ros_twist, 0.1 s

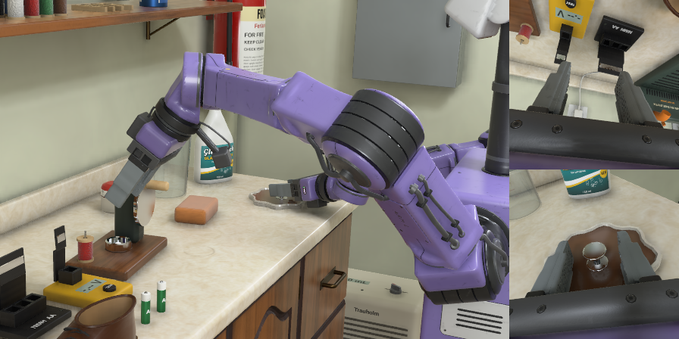R 579 -452 34, 90 -36 -24, -37 -93 0, 55. L 560 291 211, 55 7 -83, -13 99 0, 55. Camera -72 1346 561, 36 -90 -25, -92 -38 4

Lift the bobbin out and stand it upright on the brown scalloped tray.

right_twist: {linear: {x: -0.065, y: 0.025, z: 0.101}, angular: {x: 0.00, y: 0.00, z: 0.00}}
right_gripper: {position: 0.055}
left_twist: {linear: {x: 0.000, y: 0.000, z: 0.000}, angular: {x: 0.00, y: 0.00, z: 0.00}}
left_gripper: {position: 0.055}
